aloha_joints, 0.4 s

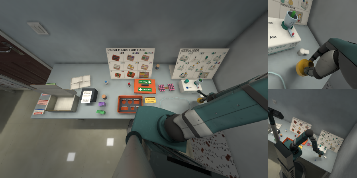R joints 45 25 141 -23 0, 365 -284 126, 1 0 -100, 70 -71 0, 7, tips 16 31 124, 16 62 125, 6 44 71. Torso joints 694. Base. Camera -3 190 822, 38 12 -92, 29 -96 0
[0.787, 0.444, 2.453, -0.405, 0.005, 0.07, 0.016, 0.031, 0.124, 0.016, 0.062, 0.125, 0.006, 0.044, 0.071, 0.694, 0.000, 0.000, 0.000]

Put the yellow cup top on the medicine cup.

[0.726, 0.215, 2.382, -0.099, 0.005, 0.00, 0.016, 0.044, 0.120, 0.017, 0.050, 0.122, 0.007, 0.044, 0.067, 0.694, 0.000, 0.000, 0.000]
